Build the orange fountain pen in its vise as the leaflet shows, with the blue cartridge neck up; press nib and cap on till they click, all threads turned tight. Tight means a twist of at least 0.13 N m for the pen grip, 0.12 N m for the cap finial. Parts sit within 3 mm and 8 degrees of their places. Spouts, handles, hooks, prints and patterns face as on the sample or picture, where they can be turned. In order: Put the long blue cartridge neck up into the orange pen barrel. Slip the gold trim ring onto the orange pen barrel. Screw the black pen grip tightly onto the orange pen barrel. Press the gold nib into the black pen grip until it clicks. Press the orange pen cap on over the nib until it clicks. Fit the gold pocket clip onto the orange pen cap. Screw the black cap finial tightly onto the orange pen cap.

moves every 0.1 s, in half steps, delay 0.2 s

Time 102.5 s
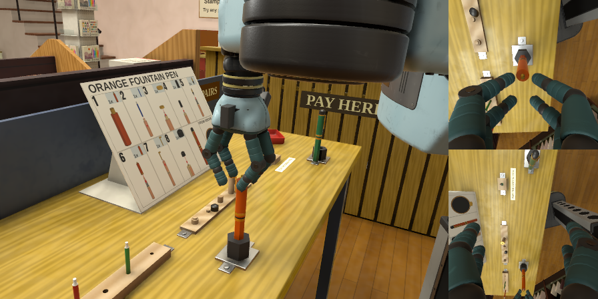C519 R552515475500600500591500458112t519434631i519566631m481566631r481434631e615479515 L507556379501600500585500448021t518519631i519481631m481482631r481518631e514494303

Lt500496500i500504500m500505500r500496500
L501502498
hold
Lt500496500i500504500m500505500r500496500
Lt500496500i500504500m500505500r500496500
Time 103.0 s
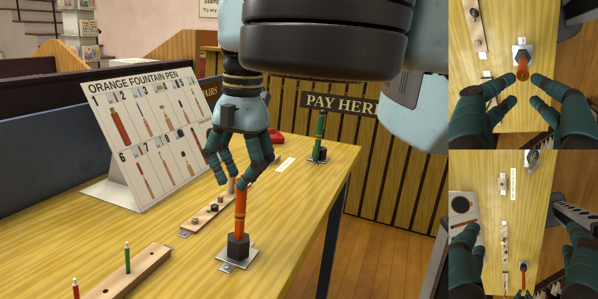C519 R552515475500600500591500458112t519434631i519566631m481566631r481434631e615479515 L507556379500600500585500448015t518516631i519484631m481485631r481516631e514494303

hold
Lt500496500i500504500m500505500r500496500
Lt500496500i500504500m500505500r500496500
L502500497t500496500i500504500m500505500
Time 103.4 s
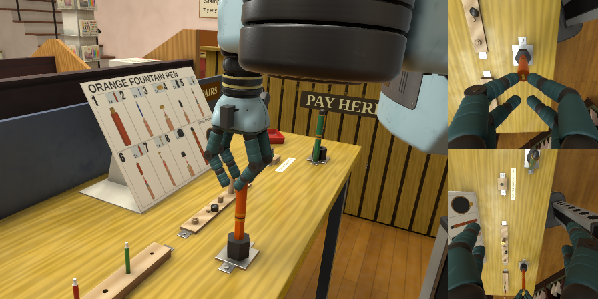C519 R552515475500600500591500458112t519434631i519566631m481566631r481434631e615479515 L507556379501600500585500448008t518512631i519488631m481490631r481512631e514494303

L502502497t500496500i500504500m500504500r500496500
L502506497t500501500i500499500r500496500
L501510498
L501514498499500502500t500498499i500503499m500504498r500498499
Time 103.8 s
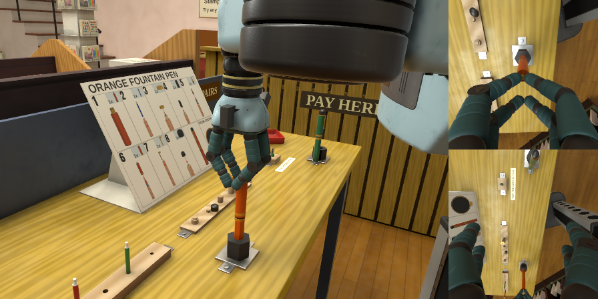C519 R552515475500600500591500458112t519434631i519566631m481566631r481434631e615479515 L507556379500600500585500448002t518509631i519490631m481494631r481509631e514494303

L501516498t500493497i500510496m500511494r500491495
L502518497t500488496i500517493m500518491r500484492
L501522496t500487495i500520491m500519489r500482490
L501526496
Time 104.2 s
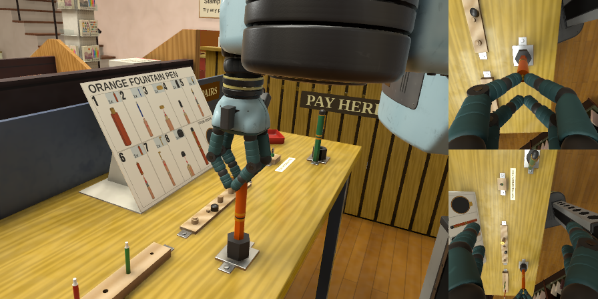C519 R553515475500600500591500458112t519434631i519566631m481566631r481434631e615479515 L507556379500600500585500448002t518508630i519490630m481495631r481507630e514494303

L500530497m500518490
L498500496500500500500
hold
L500500497497500500500
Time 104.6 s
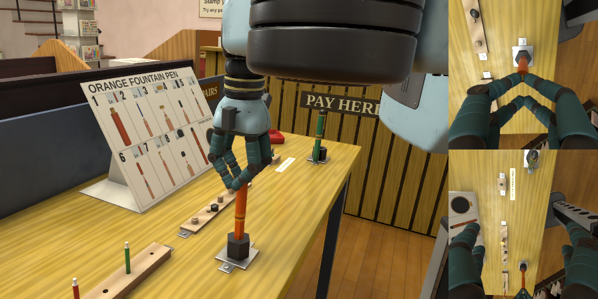C519 R553515475500600500591500458112t519434631i519566631m481566631r481434631e615479515 L508556379500600501585501448001t518508630i519490630m481496630r481507630e514495303

L501500498
hold
hold
L502500497t500488495i500518491m500517491r500484492
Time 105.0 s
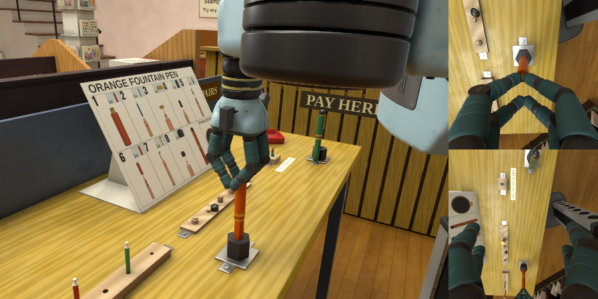C519 R552515475500600500591500458112t519434631i519566631m481566631r481434631e615479515 L507556379500600501585500448001t518508631i519491631m481496630r481507630e514495303

L502498497t500496497i500510495m500507496r500493496
Lt500507500i500496499m500491500r500507500
L501492498t500514500i500488500m500482501r500515501
L503478500500496500500t500514501i500485501
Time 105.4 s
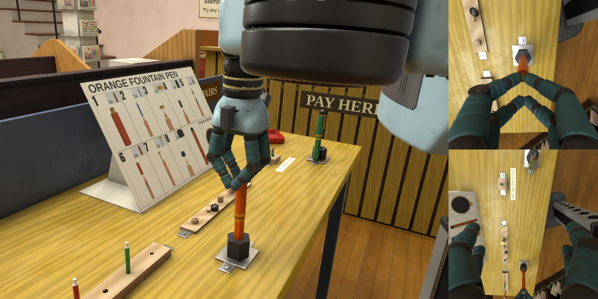C519 R552515475500600500591500458112t519434631i519566631m481566631r481434631e615479515 L507556379500600500585500448002t518509630i519491630m481495630r481508630e514494303

L504466501500488500500i500489501
L509466515500458500500t500503500
L512474530500424500500
L515490548500396500500
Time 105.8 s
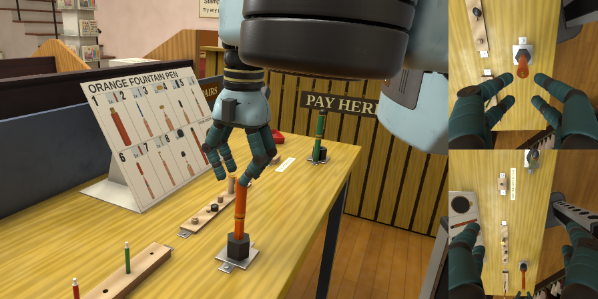C519 R552515475500600500591500458112t519434631i519566631m481566631r481434631e615479515 L508552380500600500589500454028t518523631i519478631m481479631r481521631e514493303

L518500561500380500500e474488561
L519508569500374500500e473488568
L519514572500370500500
L518516573502368501500
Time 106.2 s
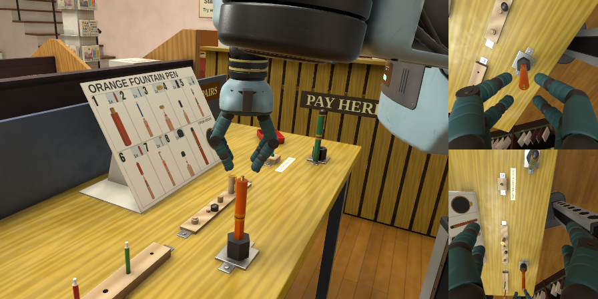C519 R552515475500600500591500458112t519434631i519566631m481566631r481434631e615479515 L510551389500600500599500516028t518522631i519477631m481478632r481522631e510491313

L518518576502368501500
L514520578502370501500
L510522580502370501500
L506524582502370501500
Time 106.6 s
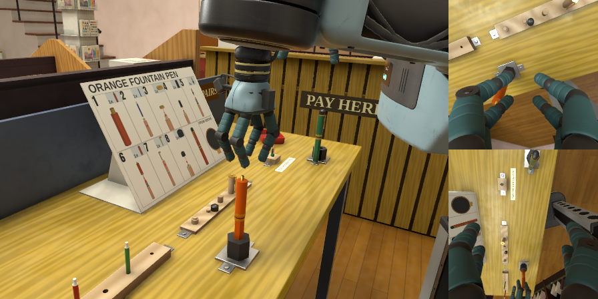C519 R552515476500600500591500458112t519434631i519566631m481566631r481434631e615479515 L512554401500600499562500579029t518522631i519477631m481478632r481522631e507491326

L503524582502368501500e498502586
L499526581502368501500
L496526582502368501500
L492528581502370501500
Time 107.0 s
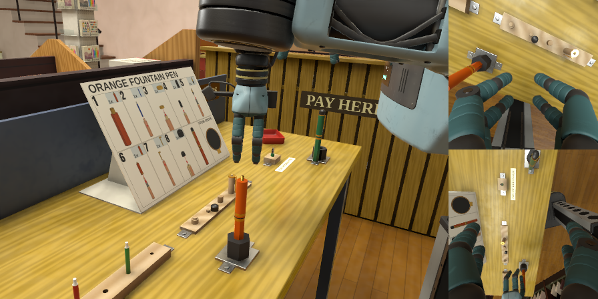C519 R552515476500600500591500458112t519434631i519566631m481566631r481434631e615479515 L513558415500600499492501600029t518522631i519477631m481478632r481522631e506492340

L487530577502370501500
L484530574502370501500
L482532570502368501500
L480534563502368501500
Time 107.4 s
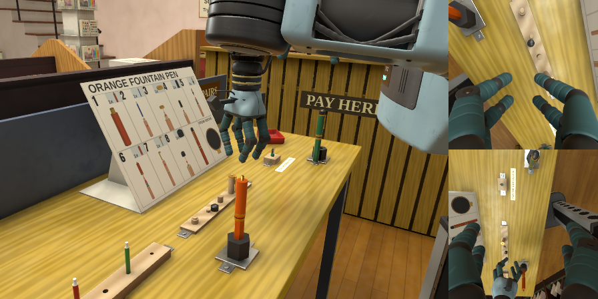C519 R552515476500600500591500458112t519434631i519566631m481566631r481434631e615479515 L511563429501600499427501568029t518522631i519477631m481478632r481522631e508495354

L478538559502370501500
L477540554502370501500
L478542547500370503500
L480548535500368503500
